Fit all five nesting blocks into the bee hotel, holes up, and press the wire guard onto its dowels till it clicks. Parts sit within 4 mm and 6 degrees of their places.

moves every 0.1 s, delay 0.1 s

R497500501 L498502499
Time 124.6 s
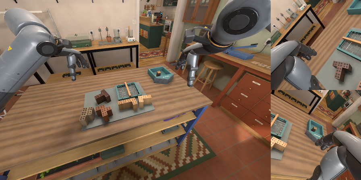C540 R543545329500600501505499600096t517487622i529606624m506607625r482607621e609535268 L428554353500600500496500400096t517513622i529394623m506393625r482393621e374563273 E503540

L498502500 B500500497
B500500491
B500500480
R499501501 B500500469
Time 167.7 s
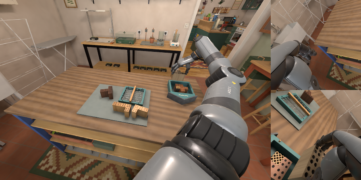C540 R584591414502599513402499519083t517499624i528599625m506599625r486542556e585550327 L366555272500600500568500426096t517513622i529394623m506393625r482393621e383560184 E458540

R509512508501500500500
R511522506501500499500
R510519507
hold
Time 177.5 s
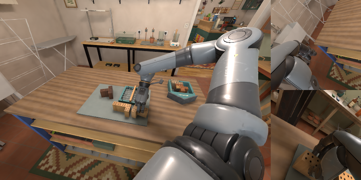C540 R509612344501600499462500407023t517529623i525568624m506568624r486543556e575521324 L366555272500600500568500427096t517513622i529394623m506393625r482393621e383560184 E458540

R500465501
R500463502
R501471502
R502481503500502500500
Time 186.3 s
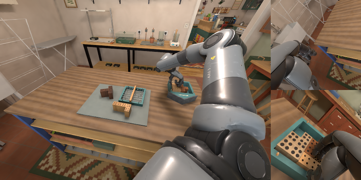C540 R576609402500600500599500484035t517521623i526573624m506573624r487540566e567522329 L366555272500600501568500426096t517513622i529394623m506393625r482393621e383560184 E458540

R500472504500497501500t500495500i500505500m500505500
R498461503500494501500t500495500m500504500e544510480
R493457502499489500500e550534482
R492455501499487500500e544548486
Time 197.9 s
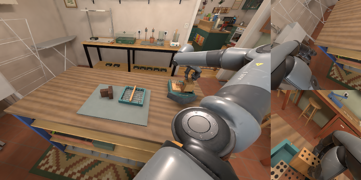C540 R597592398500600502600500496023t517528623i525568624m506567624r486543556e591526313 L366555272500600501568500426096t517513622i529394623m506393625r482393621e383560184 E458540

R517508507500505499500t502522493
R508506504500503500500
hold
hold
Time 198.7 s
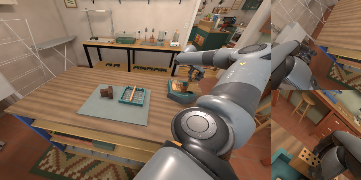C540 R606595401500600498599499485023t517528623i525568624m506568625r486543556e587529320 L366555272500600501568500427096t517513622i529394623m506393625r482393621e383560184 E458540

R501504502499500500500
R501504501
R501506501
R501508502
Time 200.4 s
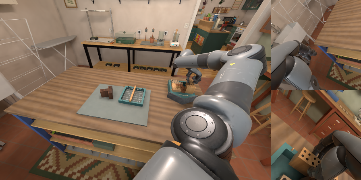C540 R605603402500600496599499484023t517528623i525568624m506568625r486543556e585531323 L366555272500600501568500426096t517513622i529394623m506393625r482393621e383560184 E458540

hold
hold
R502511501500501501500
R502519501501501501500
R502523501
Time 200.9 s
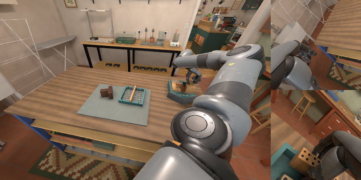C540 R605604403500600496599500484023t517528623i525568624m506567624r486543556e584531323 L366555272500600501568500427096t517513622i529394623m506393625r482393621e383560184 E458540

R502522501t502518495i499491498m500491497
R502516502t501506499i500497500m500497499
R501510502t500499500i500501500m500501500
Rt500499500i500501500m500501500
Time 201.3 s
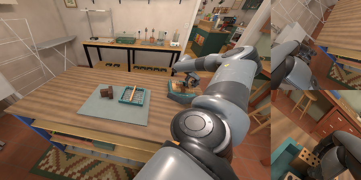C540 R606612402499600497599500484024t517527623i525568625m506568625r486543556e583532325 L366555272500600500568500426096t517513622i529394623m506393625r482393621e383560184 E458540

Rt500499500i500502500m500502500
R502503502t500498500i500502500m500502500
Rt500496500i500504500m500504500
Ri500503500m500503500
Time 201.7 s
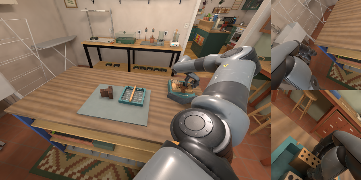C540 R606613402499600497599500484029t517525624i526570625m506570625r486543556e583533325 L366555272500600501568500426096t517513622i529394623m506393625r482393621e383560184 E458540

Rt500497500i500501500r500500501
R501501502r500499505
R501490502
R499479502t500498500i500502500m500502500r500499505
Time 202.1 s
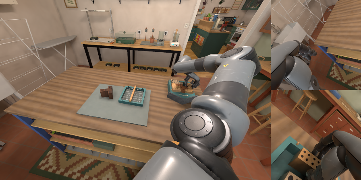C540 R606612402499600497599500484035t517521624i526573625m506573625r486542558e583533325 L366555272500600501568500426096t517513622i529394623m506393625r482393621e383560184 E458540

R491476501t500492500i501508500m500507500r500499505
R482480500500499500500t500487500i501513500m500513500r500499505
R469487500501498500500t500483500i502516500m500516500r500499504
R457494499501497500500t500482500i502517500m500518500
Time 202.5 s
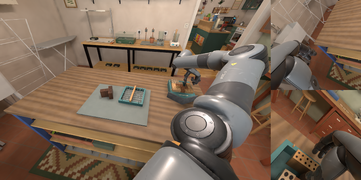C540 R602602402499600497599500484049t517515624i527580625m506580625r487541564e585530322 L366555272500600501568500427096t517513622i529394623m506393625r482393621e383560184 E458540

R446500497500496500500t500482500i502518500m500518500
R440502496500496500500t500484498i501515499m500516500
R437503496501496500500i501509498
R437502496501497501500
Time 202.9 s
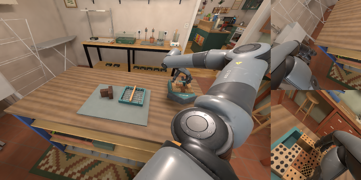C540 R580600400500600499599500489094t516492623i529603625m506602625r487540566e585529322 L366555272500600500568500427096t517513622i529394623m506393625r482393621e383560184 E458540

R437502496501496501500m500502499
R437503496501496500500e483500515
R437503495501496500500
R436501496501496501500
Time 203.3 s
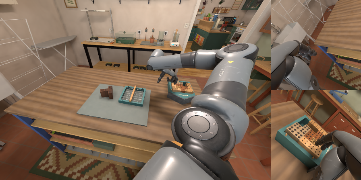C540 R552600397500600502600500495096t516488622i529606623m506607625r487540566e579530328 L366555272500600500568500427096t517513622i529394623m506393625r482393621e383560184 E458540

R437503495500496501500
R437502496501496500500
R437502496501496500500e461500520
R438502495501496500500
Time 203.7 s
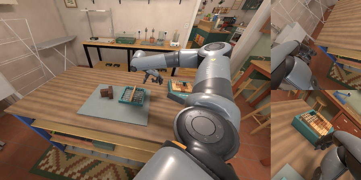C540 R528600395500600504600500500096t516488622i529606623m506607624r487540566e568532336 L366555272500600500568500427096t517513622i529394623m506393625r482393621e383560184 E458540

R437502495501496501500
R438503495501496501500
R437502496501496501500e447501511
R436502495501496500500e439493506
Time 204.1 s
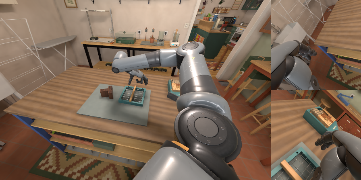C540 R498600392500600506600500507096t516488622i529606623m506607624r487540566e550534343 L366555273500600500568500427096t517513622i529394623m506393625r482393621e383560184 E458540

R437501495502496500500e434487500
R437501495502496501500e433488494
R438501495502496501500e435498490
R440501495502496501500e437507487
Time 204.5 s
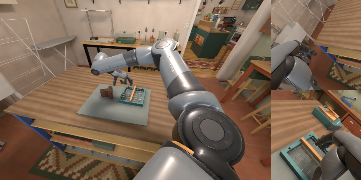C540 R473600390500600508599499512096t516488622i529606623m506607624r487540566e525531344 L366555272500600500568500427096t517513622i529394623m506393625r482393621e383560184 E458540

R448503496501497501500e443511484
R459506497501497501500
R472508498
R483508499
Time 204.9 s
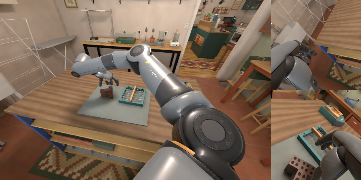C540 R447601387499600510599500517096t516488622i529606623m506607624r487540566e504536339 L366555273500600500568500427096t517513622i529394623m506393625r482393621e383560184 E458540

R492505501501499501500
hold
hold
R502502501500500500500
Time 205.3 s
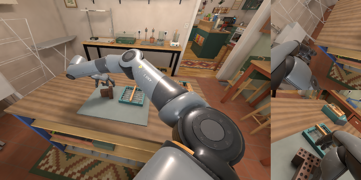C540 R442603387498599510598500519096t516488622i529606623m506607624r487540566e499538337 L366555273500600500568500427096t517513622i529394623m506393625r482393621e383560184 E458540

R501502500
hold
hold
R501507502
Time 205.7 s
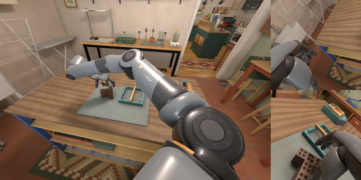C540 R442603387498599511598500519096t516488622i529606623m506607624r487540566e499539337 L366555273500600501568500426096t517513622i529394623m506393625r482393621e383560184 E458540

R501517503500499500500t500503501i500496501m500495500
R501523503t500501501i500498501m500498501
R501522503t500503501i500498501m500499500
R501517501501500501500t500509501i499493501m500495500
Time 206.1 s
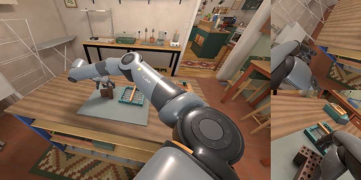C540 R442608388498599511598500519096t516489622i529604624m506604624r487540566e498542337 L366555273500600501568500427096t517513622i529394623m506393625r482393621e383560184 E458540

R501512500t500508502i499493501m500490500
R501507501500500500500t500505501m500495500
Rt500497500i500502500m500495500
Rt500506502i500496501
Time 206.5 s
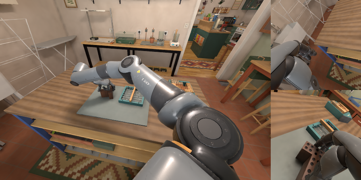C540 R442613388498599512598500519088t516494623i528598625m506598625r487540566e497544337 L366555273500600501568500426096t517513622i529394623m506393625r482393621e383560184 E458540

Rt501523504i499487502m500489500r500500497
R501502500t501539502i499480502m500482500
Rt502541501i499480502m500480499r500500497
Ri499480501m500480499r500500497
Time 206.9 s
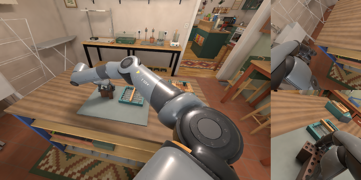C540 R442613388498599511598500519086t516495624i528597625m506597624r487540565e497545336 L366555273500600500568500426096t517513622i529394623m506393625r482393621e383560184 E458540

Rr500500497
Rr500500497
R501497501r500500497
R501489501
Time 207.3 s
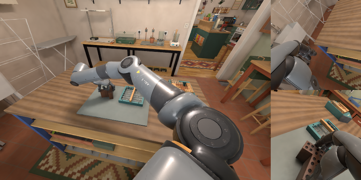C540 R442613388498599511598500519084t516497625i528597625m506597624r487540561e497545337 L366555273500600500568500427096t517513622i529394623m506393625r482393621e383560184 E458540

R501477501r500501497
R501467500e496478494
R507463501500499500500
R516464502500497500500r500501499
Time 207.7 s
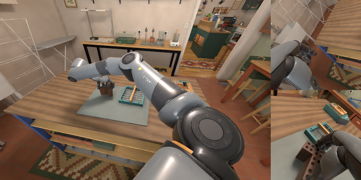C540 R442604388498599511598500520084t516497625i528597625m506597625r487541557e499539337 L366555273500600500568500426096t517513622i529394623m506393625r482393621e383560184 E458540

R528473505500494500500e525467504
R540485507500492500500e534468506
R551494508499490500500e546475507
R558499508499488500500
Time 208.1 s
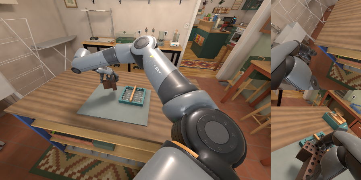C540 R453593389497599512596500527084t516497625i528597625m506597625r487542557e513527340 L366555273500600500568500426096t517513622i529394623m506393625r482393621e383560184 E458540

R562501509499487500500
R563502509499487499500
R562502509499487499500
R561501509499487500500
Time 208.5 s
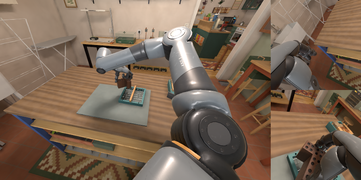C540 R478592393495599510589500545084t516497625i528597625m506597625r487542557e541522341 L366555273500600501568500426096t517513622i529394623m506393625r482393621e383560184 E458540

R562501510499487500500
R561502510500487500500
R561502509500487500500
R562502509499487500500
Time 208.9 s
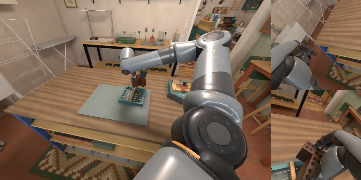C540 R501592396494599508580500560084t516497625i528597625m506597625r487542557e567524334 L366555273500600501568500426096t517513622i529394623m506393625r482393621e383560184 E458540

R561501509499487500500
R561501510500487500500
R561502510500487500500
R561502510500487500500t504538501i498479502m500479499r500501500e531512461
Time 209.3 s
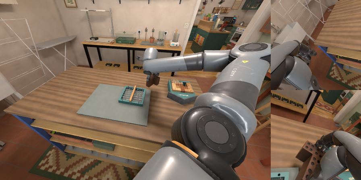C540 R527592400493600506566500575084t516497625i528597625m506597625r487542557e587529319 L366555272500600501568500426096t517513622i529394623m506393625r482393621e383560184 E458540

R562502510500487500500e526512462
R562502511500487500500e522512464
R562502510500487500500
R561501510501487500500
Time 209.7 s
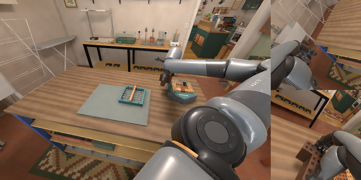C540 R557592404492600504548500588084t517497625i528597625m506597625r486543557e598533304 L366554272500600500568500426096t517513622i529394623m506393625r482393621e383560184 E458540

R561502510501487500500
R560502511500487500500e507507483
R554503510500488499500
R546505509500490499500
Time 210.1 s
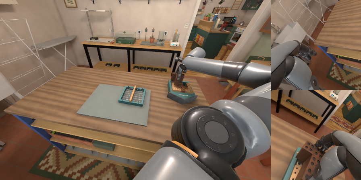C540 R583592408491600503530500595084t517496625i528597625m506597625r486543557e601536297 L366555272500600501568500426096t517513622i529394623m506393625r482393621e383560184 E458540

R534507507500492500500
R522508506500495500500t502538500i499479501
R514508504
R506505503500499500500
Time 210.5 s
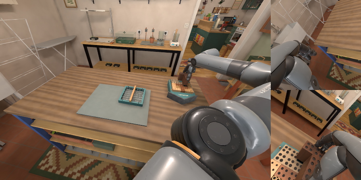C540 R598594410491600502519500598084t517496625i528597625m506597625r486543557e601537298 L366555272500600501568500426096t517513622i529394623m506393625r482393621e383560184 E458540

hold
hold
R501503502500500500500
hold
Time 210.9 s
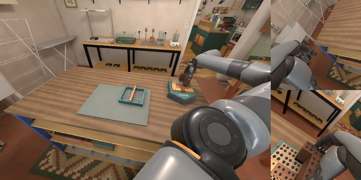C540 R599594411491600502518499598084t516496624i528596625m506596625r486543557e601537299 L366555272500600500568500427096t517513622i529394623m506393625r482393621e383560184 E458540

R500503503499500497500
R498503503499499493500
R497503503499499492500
R498504503499500493500
